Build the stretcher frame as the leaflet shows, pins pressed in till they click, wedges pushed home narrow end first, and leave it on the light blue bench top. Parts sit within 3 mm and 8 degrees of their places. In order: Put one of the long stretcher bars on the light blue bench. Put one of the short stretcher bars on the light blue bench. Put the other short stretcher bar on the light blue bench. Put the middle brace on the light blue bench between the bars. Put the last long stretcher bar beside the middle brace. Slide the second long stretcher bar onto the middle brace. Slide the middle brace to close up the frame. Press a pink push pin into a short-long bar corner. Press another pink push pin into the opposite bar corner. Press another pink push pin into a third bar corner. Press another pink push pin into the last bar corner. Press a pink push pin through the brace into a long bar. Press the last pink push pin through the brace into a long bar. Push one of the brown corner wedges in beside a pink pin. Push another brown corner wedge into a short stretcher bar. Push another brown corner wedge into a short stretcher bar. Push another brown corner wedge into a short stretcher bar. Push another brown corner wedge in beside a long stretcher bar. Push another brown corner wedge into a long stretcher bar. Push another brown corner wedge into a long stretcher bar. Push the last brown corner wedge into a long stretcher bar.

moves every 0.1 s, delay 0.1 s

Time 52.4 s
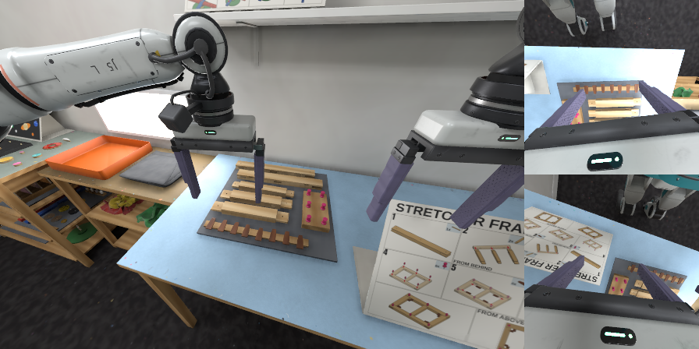C537 R564561298500600500400500509128e620507250 L479569319500600500400500510128e409516296 E506537

hold
B501500504
B504500515
B508500530
B511500544
R499500501 L498501501 B514501556
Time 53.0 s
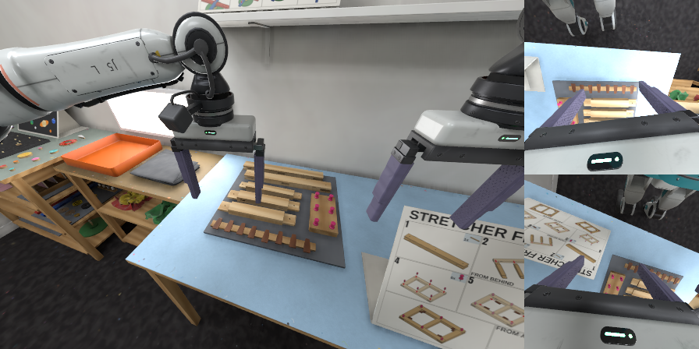C537 R564561298500600500400500509128e621507248 L479569319500600500400500510128e410516297 E506537

R499500501 B516501564
R498500501 L499500500 B518501570
B518501572
B518501570
B516501565
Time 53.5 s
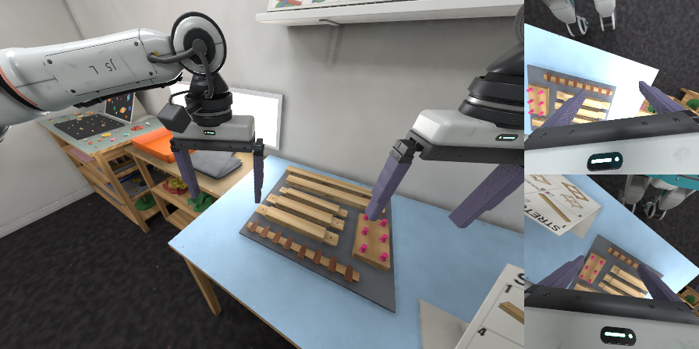C537 R563561298500600500400500509128e621507246 L479569319500600500400500510128e411516297 E506537

B514501557
B512501546
R501500499 B508501533
B504500518
L501499499 B501500508
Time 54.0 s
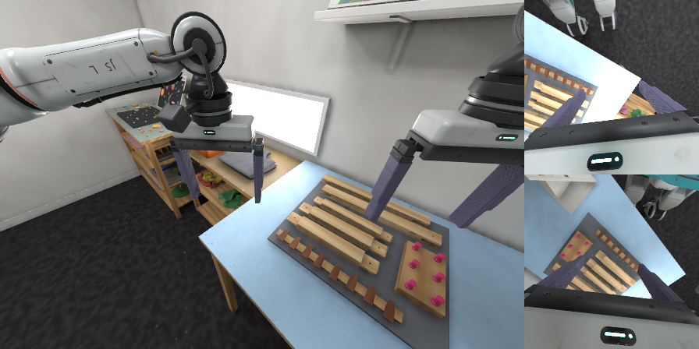C537 R564561298500600500400500509128e621507249 L479569319500600500400500510128e409516296 E506537

L502499499 B500500508
R501500500 B500500518
B500500530
R499500500 B500500540
L499500500 B499500549
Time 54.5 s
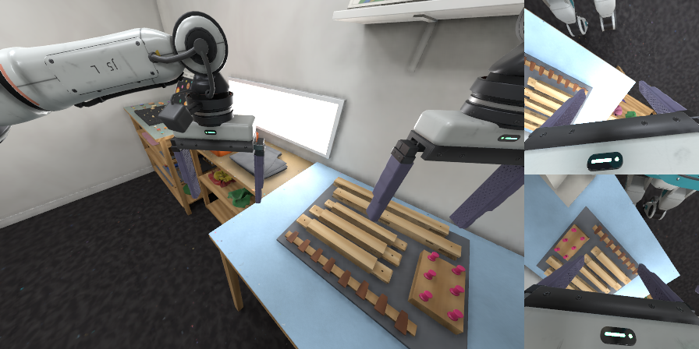C537 R564561298500600500400500509128e621507249 L479569319500600500400500510128e410516297 E506537

R499500500 L499500500 B499500557
B499500564
L499500500 B499500569
B499500574
B499500577
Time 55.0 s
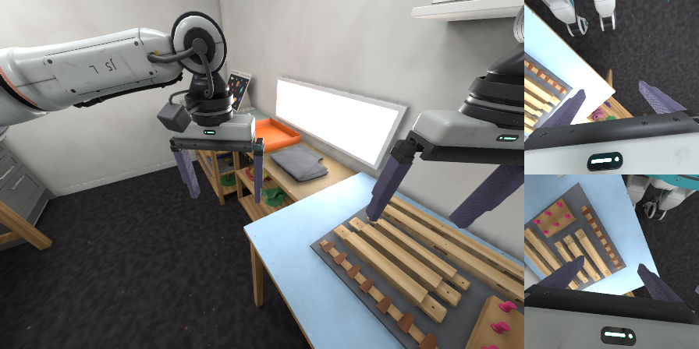C537 R564562298500600500400500509128e620507251 L479569319500600500400500510128e409516296 E506537

B499499579
R499500501 B499499579
B499500577
R500500500 B499500574
B499500570
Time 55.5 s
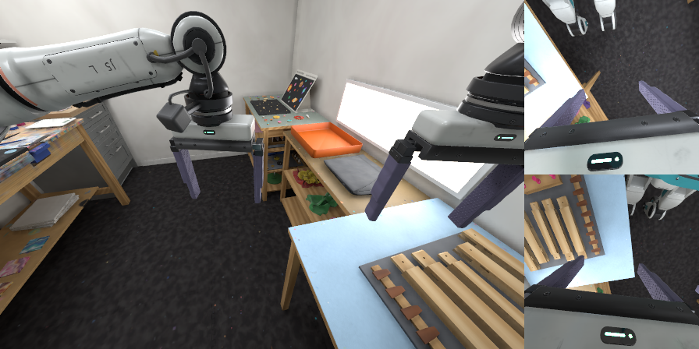C537 R563562298500600500400500509128e621507248 L479569319500600500400500510128e411516298 E506537

B499500565
B500500558
B500500550
R501500500 B500500541
B499500532
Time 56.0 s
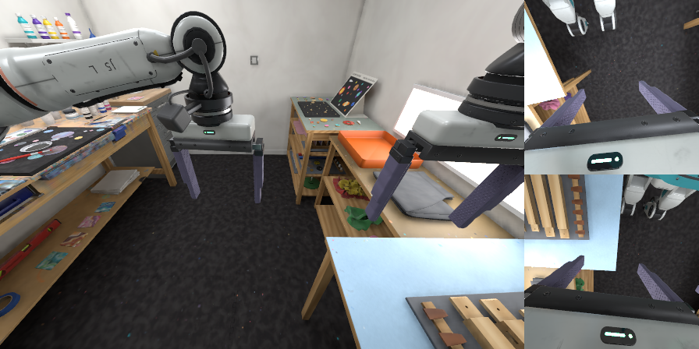C537 R563561298500600500400500509128e620507251 L479569319500600500400500510128e409516296 E506537

L501500500 B499500522
R501500499 B500500511
hold
hold
hold
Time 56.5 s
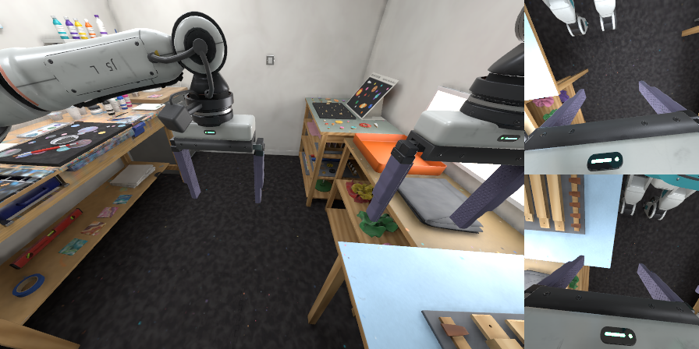C537 R564561298500600500400500509128e620507251 L479569319500600500400500510128e409516296 E506537

hold
hold
L501500500
hold
hold
hold
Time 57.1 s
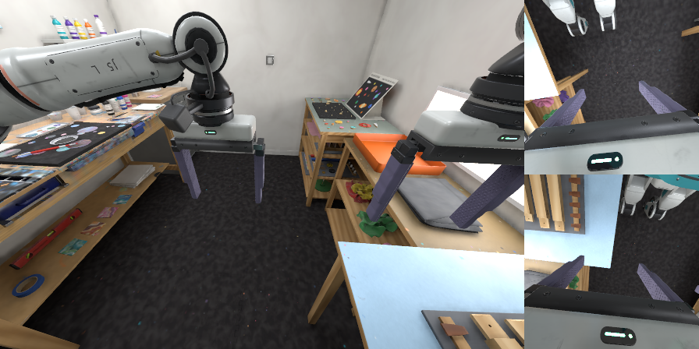C537 R564561298500600500400500509128e620507251 L479569319500600500400500510128e409516296 E506537

E491500
E467499
E433497
E401496
E378495
E370495
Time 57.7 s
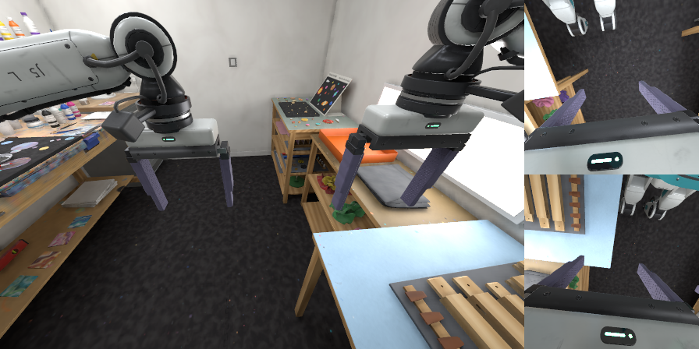C536 R546562311500600500401500486128e612508278 L459569312500600500401500487128e396516274 E492537

E377495
E399496
E434497
hold
hold
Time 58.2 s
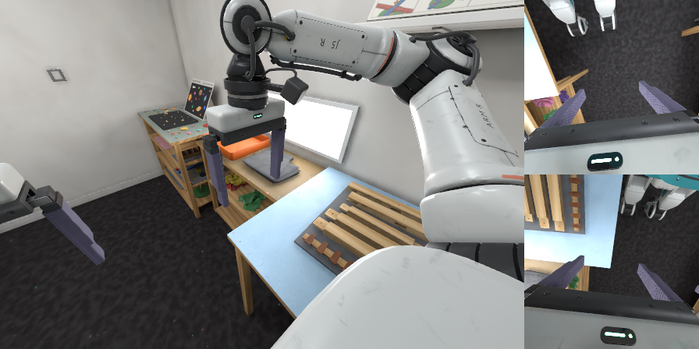C535 R493562323500600500424500435128e567508331 L420570276500600500424500435128e388517210 E459535

hold
hold
hold
hold
R500502500
R500506500
